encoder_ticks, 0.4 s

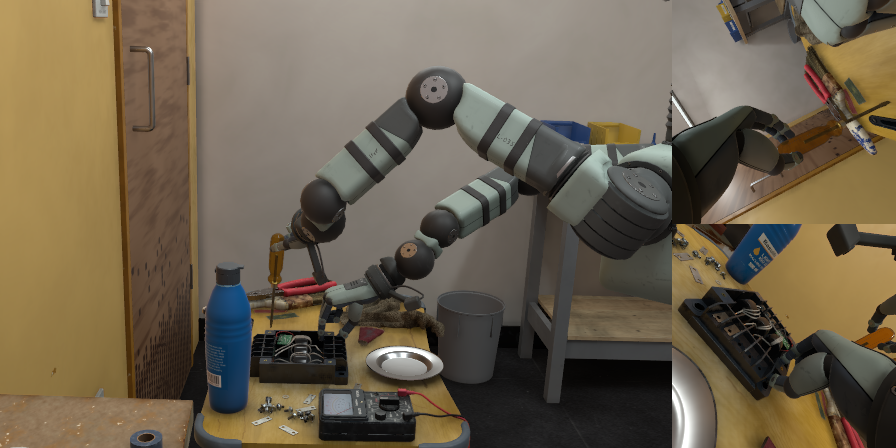R joints 88 -19 61 61 18 21 -59, 523 265 31, 22 22 -95, 64 70 32, 6, tips 13 25 104, 13 51 106, 6 38 53, -9 36 46. L joints 123 9 -30 90 -68 23 -109, 641 267 173, 87 11 -48, -15 99 -5, 19, tips 13 -23 104, 20 -53 105, 5 -55 105, -9 -36 47. Torso joints 548. Camera -260 1230 566, 61 -75 -26, -77 -63 3
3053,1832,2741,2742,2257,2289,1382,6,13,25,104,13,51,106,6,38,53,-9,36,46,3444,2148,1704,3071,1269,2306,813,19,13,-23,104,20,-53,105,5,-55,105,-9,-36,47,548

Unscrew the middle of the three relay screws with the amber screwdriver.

3049,1831,2737,2737,2255,2287,1380,0,14,46,97,18,26,95,5,38,53,-9,36,46,3439,2139,1707,3053,1305,2279,887,3,13,-35,101,19,-48,104,5,-47,101,-9,-36,47,548
